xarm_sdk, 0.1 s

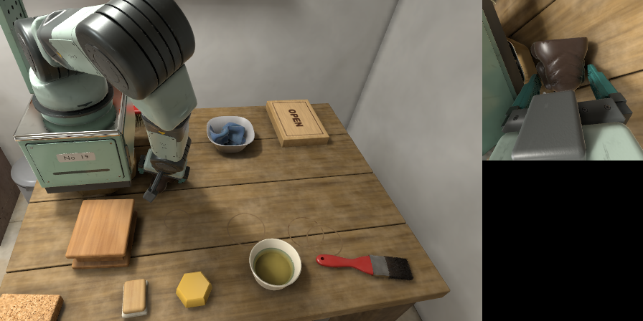R 169 -67 37, -14 52 -84, 94 -19 -27, 94. Camera 211 -693 692, 19 69 -70, 98 -19 9
arm.set_servo_cartesian([168.8, -67.0, 37.0, -162.0, -28.0, 70.1])
arm.set_gripper_position(850)

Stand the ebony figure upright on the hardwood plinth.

arm.set_servo_cartesian([168.9, -67.1, 37.1, -162.0, -28.0, 70.1])
arm.set_gripper_position(805)
